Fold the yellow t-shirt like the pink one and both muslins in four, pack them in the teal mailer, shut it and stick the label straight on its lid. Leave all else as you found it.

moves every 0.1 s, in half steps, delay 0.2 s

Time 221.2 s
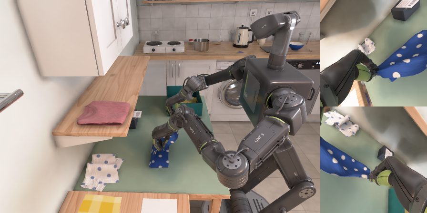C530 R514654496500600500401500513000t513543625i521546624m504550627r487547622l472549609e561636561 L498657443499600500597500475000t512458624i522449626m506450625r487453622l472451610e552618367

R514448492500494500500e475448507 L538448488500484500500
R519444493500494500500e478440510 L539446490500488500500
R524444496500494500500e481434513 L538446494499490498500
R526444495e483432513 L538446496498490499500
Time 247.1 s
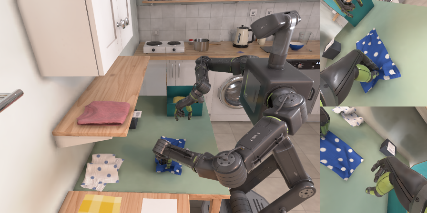C530 R529666507500600500400500505035t512508624i521575626m505540610r490539606l479541597e567612582 L505689443499600500488500401000t516462625i522449626m502450625r488453621l473451609e551621370

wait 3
L503482503499496498500
L506464507499494498500
L506452509500490500500i496524488
L508452508500488500500
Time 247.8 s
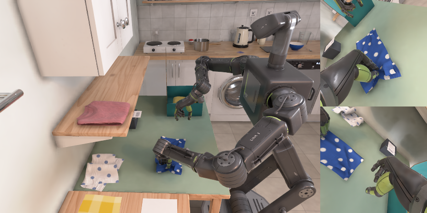C530 R528666507500600500400500505035t512508624i521575626m505540610r490539606l479541597e567612582 L505688443500600500489500401000t516462625i522449626m502450625r488453621l473451609e551621370

L509450510502482499500
L509450510500478500500t505461478i496524488
L509450512500476500500e502468485
L511452511500476500500
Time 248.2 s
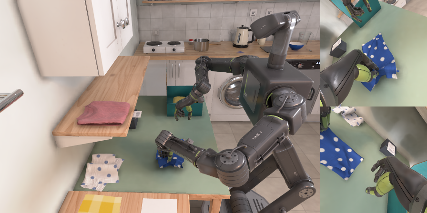C530 R529666507500600500400500505035t512508624i521575626m505540610r490539606l479541597e567612582 L506678445500600500498500400000t516461625i522449626m502450625r488453621l473451609e552616366

L511452511500476500500
L511456511500478500500
L506472509500486500500
hold
